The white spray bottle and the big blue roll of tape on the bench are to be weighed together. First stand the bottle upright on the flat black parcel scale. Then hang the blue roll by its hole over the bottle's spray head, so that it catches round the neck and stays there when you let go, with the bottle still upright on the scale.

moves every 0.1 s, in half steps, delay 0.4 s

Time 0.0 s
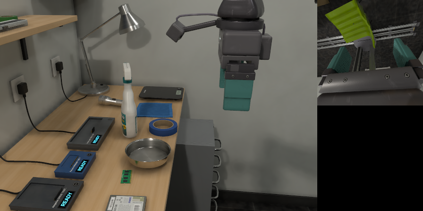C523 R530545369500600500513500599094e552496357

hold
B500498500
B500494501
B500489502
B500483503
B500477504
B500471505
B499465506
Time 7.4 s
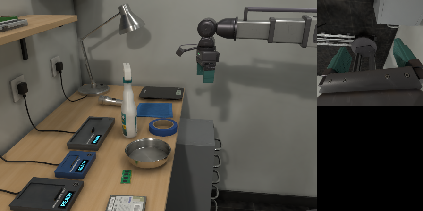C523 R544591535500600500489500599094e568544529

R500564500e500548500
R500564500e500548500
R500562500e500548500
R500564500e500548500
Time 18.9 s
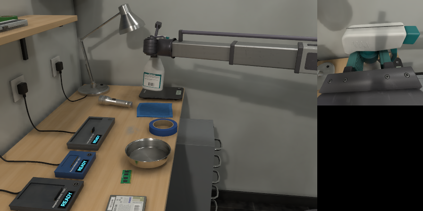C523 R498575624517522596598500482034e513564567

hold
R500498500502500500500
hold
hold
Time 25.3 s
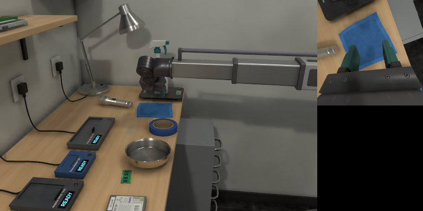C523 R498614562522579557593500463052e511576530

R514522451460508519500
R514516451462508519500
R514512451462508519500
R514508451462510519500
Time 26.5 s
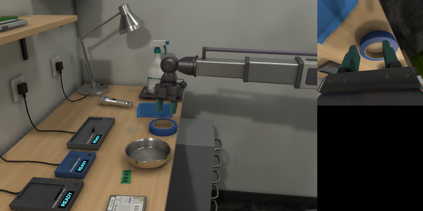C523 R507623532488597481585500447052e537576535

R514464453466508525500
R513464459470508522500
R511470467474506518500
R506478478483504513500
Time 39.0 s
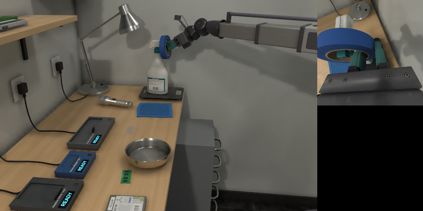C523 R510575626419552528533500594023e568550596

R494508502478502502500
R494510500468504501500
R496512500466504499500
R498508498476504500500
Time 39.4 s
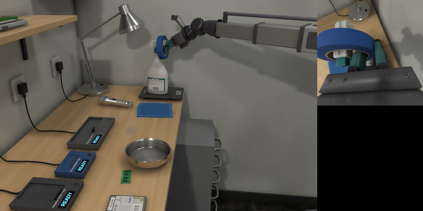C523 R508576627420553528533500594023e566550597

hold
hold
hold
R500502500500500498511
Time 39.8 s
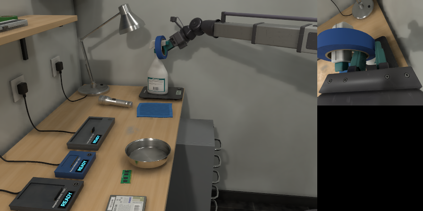C523 R507578626420557520535518592023e564550600

hold
hold
hold
hold
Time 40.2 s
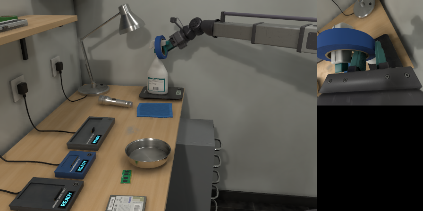C523 R507578626420557518536522591023e564550601

hold
R504500498
R516498495498500500500
R533498489
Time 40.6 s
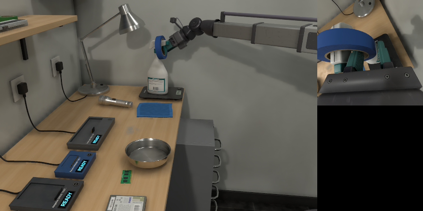C523 R507578626420558518536521591034e564550601

R549500484500500500500
R564502479506500498500
R576504476512500497500
R582504472517500493500
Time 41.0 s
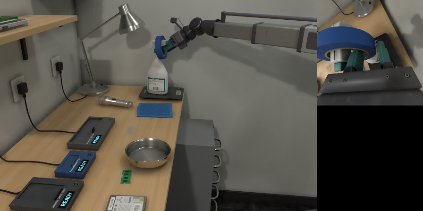C523 R508578626421558518536522591034e567550600

R586504473523500490500
R580502474523502490537
R566502479519502491500
R543502487512500495500
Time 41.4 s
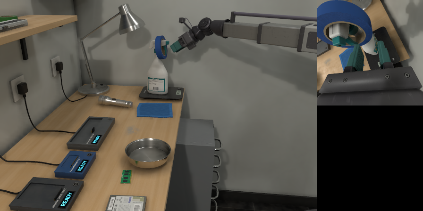C523 R519578622421558520536518591034e576550596

hold
hold
hold
hold
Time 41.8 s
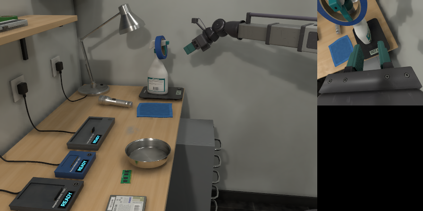C523 R535579617425559529538503593034e590550586

hold
hold
hold
hold
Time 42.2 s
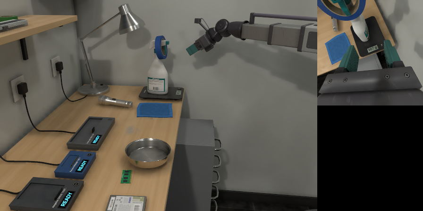C523 R537579616425559530537500593067e592550585

hold
hold
hold
hold
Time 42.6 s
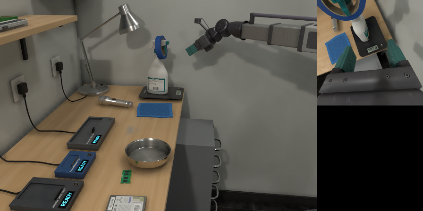C523 R537579616425559530537500593071e592550585

hold
hold
hold
hold
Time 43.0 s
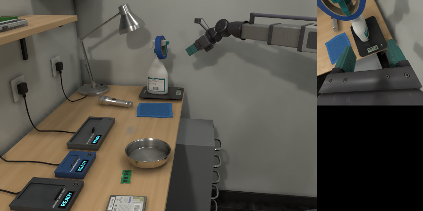C523 R537579616425559530537500593071e592550585

done
